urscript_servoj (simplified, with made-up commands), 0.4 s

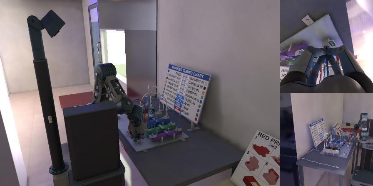R joints 39 121 13 133 -41 50 -148, 76 -315 69, 49 -27 -83, 85 33 40, 8, tips 0 -11 157, 12 0 156, 0 16 158, -15 0 158. Torso joints 574. Base. Camera -972 125 728, 87 -38 -32, -40 -91 -2
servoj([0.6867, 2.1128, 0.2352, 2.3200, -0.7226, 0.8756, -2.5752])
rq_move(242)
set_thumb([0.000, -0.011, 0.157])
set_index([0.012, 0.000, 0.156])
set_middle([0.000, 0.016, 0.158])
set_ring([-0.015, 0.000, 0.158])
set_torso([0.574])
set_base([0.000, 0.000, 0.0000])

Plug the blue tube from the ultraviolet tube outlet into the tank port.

servoj([0.6820, 2.1033, 0.2716, 2.3164, -0.6957, 0.8489, -2.5953])
rq_move(255)
set_thumb([0.000, -0.003, 0.152])
set_index([0.000, 0.000, 0.150])
set_middle([0.000, -0.001, 0.149])
set_ring([0.001, 0.000, 0.150])
set_base([0.000, 0.000, 0.0002])
